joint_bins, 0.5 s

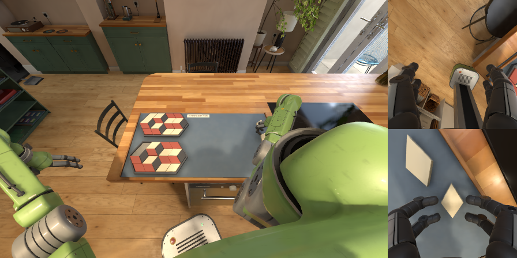R joints 57 7 64 27 139 121 -127, 355 -615 33, 0 0 -100, -87 -49 0, 46, tips 18 -31 131, 18 31 130, -18 31 131, -18 -31 131. L joints 23 1 79 37 69 -158 153, 508 380 154, 0 0 -100, 29 -96 0, 126, tips 18 74 147, 18 -74 147, -18 -74 147, -18 74 147. Torso joints 809. Base. Head -25 53. Camera 101 -32 718, 55 -25 -80, -42 -91 0

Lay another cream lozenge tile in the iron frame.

127 129 118 133 131 123 131 72 128 133 128 128 122 128 128 122 128 128 134 128 128 129 133 124 131 125 130 255 128 128 128 128 128 128 128 128 128 128 128 128 123 128 128 128 128 128
